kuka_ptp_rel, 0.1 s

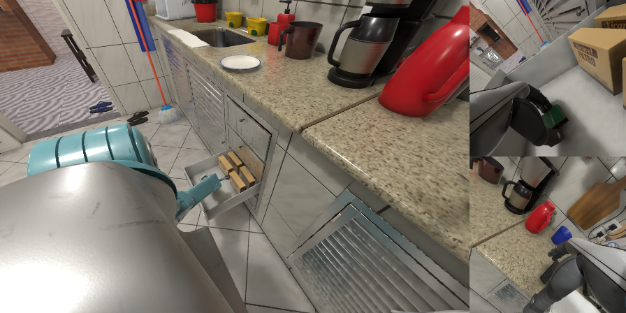R joints 151 1 -74 81 -89 106 -99, 487 57 787, 0 0 -100, 100 0 0, 96, tips 15 -12 123, 21 106 124, 4 106 125. L joints 17 16 23 53 -27 -48 100, 344 570 23, 10 2 -99, 22 -98 0, 46, tips 15 -15 124, 21 -75 125, 4 -77 125. Torso joints 91. Camera 216 68 829, 34 58 -74, 86 -51 0

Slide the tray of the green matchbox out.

L: PTP_REL {A1 0.06, A2 -0.01, A3 -0.02, A4 -0.24, A5 -0.12, A6 0.15, A7 0.15}
L: GRIP(38.8)
L: SET_thumb({thumb_x 0.0, thumb_y -1.3, thumb_z 0.0})
L: SET_index({index_x 0.0, index_y 1.8, index_z 0.0})
L: SET_middle({middle_x 0.0, middle_y 1.7, middle_z 0.0})
